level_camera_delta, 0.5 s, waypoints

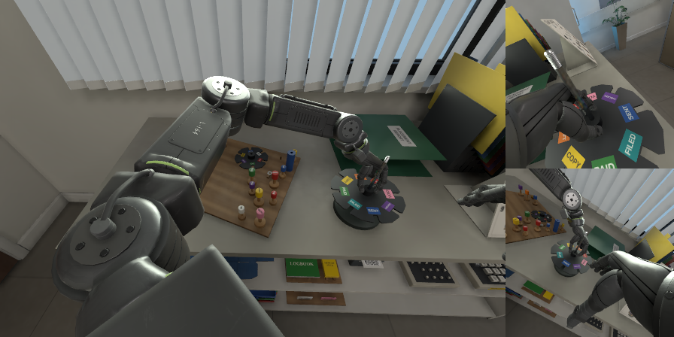R 378 306 175, -18 98 1, 8 0 100, 81, tips 13 -10 103, 18 89 104, 3 90 105, -11 90 102, -24 88 86. L 323 450 372, 4 94 -35, -99 0 -10, 23, tips 12 -19 105, 20 -54 106, 5 -56 105, -9 -36 47, -18 -35 42. Base. Head 49 45. Camera 553, 0 71 71, 100 0 0

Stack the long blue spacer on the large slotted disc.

R500500500 L470480540500500500525t501510500i500484500m500486500r500501507l500502504 B500500500 E499500
